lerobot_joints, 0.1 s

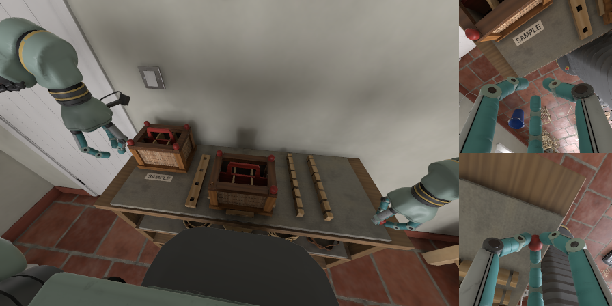R joints 102 83 -114 116 -122 94 15, 359 -454 67, 0 0 -100, -99 17 0, 16, tips 0 -16 146, 13 8 146, -15 9 146. L joints 127 72 -107 117 -117 127 -90, 373 383 264, 0 0 -100, 0 -100 0, 26, tips 0 21 147, 18 -11 147, -18 -10 147. Torso joints 385. Base. Camera 105 10 571, 69 9 -72, 13 -99 0
{"right_j1.pos": 102.2, "right_j2.pos": 83.3, "right_j3.pos": -114.1, "right_j4.pos": 116.1, "right_j5.pos": -122.2, "right_j6.pos": 93.7, "right_j7.pos": 14.6, "right_grip.pos": 11, "right_thumb_x.pos": 0.0, "right_thumb_y.pos": -15.5, "right_thumb_z.pos": 146.2, "right_index_x.pos": 13.2, "right_index_y.pos": 7.8, "right_index_z.pos": 146.4, "right_middle_x.pos": -15.1, "right_middle_y.pos": 8.7, "right_middle_z.pos": 146.2, "left_j1.pos": 126.8, "left_j2.pos": 71.7, "left_j3.pos": -106.5, "left_j4.pos": 116.7, "left_j5.pos": -116.8, "left_j6.pos": 127.1, "left_j7.pos": -89.7, "left_grip.pos": 18, "left_thumb_x.pos": 0.0, "left_thumb_y.pos": 21.2, "left_thumb_z.pos": 146.7, "left_index_x.pos": 17.9, "left_index_y.pos": -10.5, "left_index_z.pos": 146.7, "left_middle_x.pos": -18.1, "left_middle_y.pos": -10.3, "left_middle_z.pos": 146.5, "t1.pos": 385.2, "forward.pos": 0.0, "left.pos": 0.0, "turn_left.pos": 0.0}

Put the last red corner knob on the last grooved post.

{"right_j1.pos": 108.8, "right_j2.pos": 83.0, "right_j3.pos": -109.3, "right_j4.pos": 118.6, "right_j5.pos": -122.4, "right_j6.pos": 107.0, "right_j7.pos": 10.8, "right_grip.pos": 1, "right_thumb_x.pos": 0.0, "right_thumb_y.pos": -5.5, "right_thumb_z.pos": 141.5, "right_index_x.pos": -0.2, "right_index_y.pos": 0.2, "right_index_z.pos": 138.9, "right_middle_x.pos": -1.9, "right_middle_y.pos": 1.3, "right_middle_z.pos": 139.3, "left_j1.pos": 126.8, "left_j2.pos": 71.7, "left_j3.pos": -106.5, "left_j4.pos": 116.7, "left_j5.pos": -116.8, "left_j6.pos": 127.0, "left_j7.pos": -89.7, "left_grip.pos": 18, "left_thumb_x.pos": 0.0, "left_thumb_y.pos": 21.4, "left_thumb_z.pos": 146.7, "left_index_x.pos": 18.3, "left_index_y.pos": -11.0, "left_index_z.pos": 146.5, "left_middle_x.pos": -18.0, "left_middle_y.pos": -10.5, "left_middle_z.pos": 146.6, "t1.pos": 385.2, "forward.pos": 0.1, "left.pos": 0.0, "turn_left.pos": 0.0}
